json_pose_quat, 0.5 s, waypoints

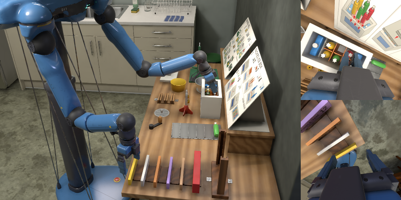R 519 -248 116, 0 0 -100, 0 -100 0, 94. L 629 447 160, 35 22 -91, 62 -79 4, 16. Base. Camera 1141 -1042 1063, -45 72 -53, 86 52 -3
{"right": {"position": [0.519, -0.248, 0.116], "rotation": [0.000, 1.000, 0.000, 0.000], "gripper": 0.094}, "left": {"position": [0.629, 0.447, 0.160], "rotation": [0.050, -0.922, -0.323, -0.205], "gripper": 0.016}, "base": [0.000, 0.000, 0.000]}

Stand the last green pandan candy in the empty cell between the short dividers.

{"left": {"position": [0.670, 0.364, 0.182], "rotation": [-0.039, -0.805, -0.563, -0.181]}}
